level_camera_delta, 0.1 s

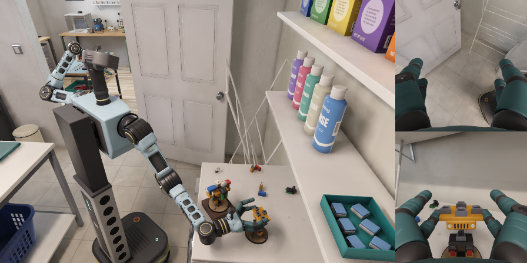R 232 814 655, 94 -14 31, 31 0 -95, 88, tips 19 -52 131, 19 52 131, -19 40 133, -19 -40 133. L -569 500 1537, 65 66 37, 47 2 -88, 112, tips 19 66 131, 19 -66 131, -19 -66 131, -19 66 131. Base. Camera 958, -1 54 84, 100 1 0

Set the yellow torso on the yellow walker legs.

R500506499500500500501t500500500i500500500m500478498r500521498 L500500500500500500500 B500500500
